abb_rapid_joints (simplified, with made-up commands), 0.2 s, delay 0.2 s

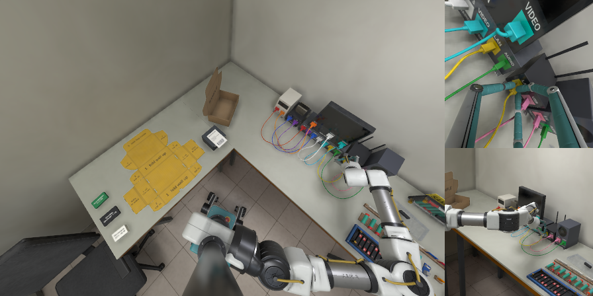R joints 120 74 -122 87 -122 42 -66, 726 -567 51, 69 -29 -66, -2 -92 38, 8, tips 0 -16 199, -1 -1 193, -13 5 199. Torso joints 235. Base. Camera 156 16 933, 34 16 -93, 42 -91 0
MoveAbsJ [119.9,74.1,-122.4,87.4,-122.2,42.0,-66.3], v10, fine, tool0;
g_MoveTo 8.1;
Set_thumb [0.0,-15.7,198.7];
Set_index [-0.8,-1.0,193.1];
Set_middle [-13.5,5.2,199.0];
Set_torso [235.4];
Set_base [0.0,0.0,0.0];

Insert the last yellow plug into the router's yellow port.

MoveAbsJ [120.1,74.6,-122.1,88.7,-123.6,42.6,-65.1], v30, fine, tool0;
g_MoveTo 13.4;
Set_thumb [0.0,-18.0,198.7];
Set_index [2.5,1.3,194.0];
Set_middle [-16.4,7.1,199.0];
Set_base [0.3,-0.1,0.0];
